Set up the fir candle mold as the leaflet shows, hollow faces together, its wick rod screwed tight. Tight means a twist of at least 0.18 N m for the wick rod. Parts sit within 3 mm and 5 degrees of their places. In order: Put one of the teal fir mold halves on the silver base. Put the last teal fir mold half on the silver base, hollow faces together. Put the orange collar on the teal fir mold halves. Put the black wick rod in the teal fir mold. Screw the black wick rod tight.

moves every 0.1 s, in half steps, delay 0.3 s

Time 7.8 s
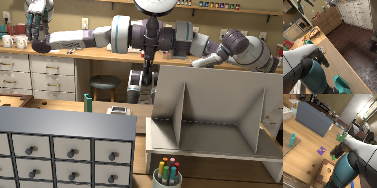C524 R386557540500600499496499400119t521487652i530630654m506630655e351588633 L575599512499600499599501485049t522489654i521395654m509445593e680585573

hold
hold
L498510498500500498500
L496520498
L496530500502502498500
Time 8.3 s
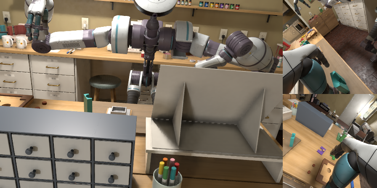C524 R386557540500600499496499400119t521487652i530630654m506630655e351587633 L578600512499600499599501483049t522489654i521395654m509445593e681585574

L498534500
L500534500
L502532500t500499500i500502500
L500526500
L500518500t500494500i501507500m500500498
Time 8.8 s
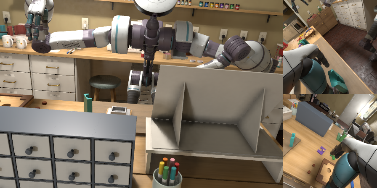C524 R386557540500600499496499400119t521487652i530630654m506630655e351587633 L578606512501600500598499482049t522489654i521395654m509445593e680587574

L500510500t500498500i500501500m500500499
Lt500497500i500503500
Lt500501500i500497500m500500501
Lt500499500i500502500
Lt500496500i500505500
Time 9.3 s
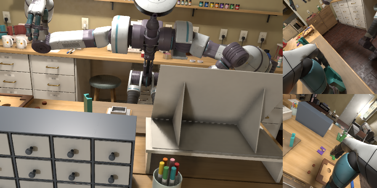C524 R386557540500600499496499400119t521487652i530630654m506630655e351587633 L578612512501600500598499482043t522486654i522400654m509445592e681589576

Lt500492500i500509500
Lt500490500i501511500
Lt500489499i501511500
Lt500497499i500503499
Lt501487498i502513498m500500497
Lt502477496i503523495m500501496
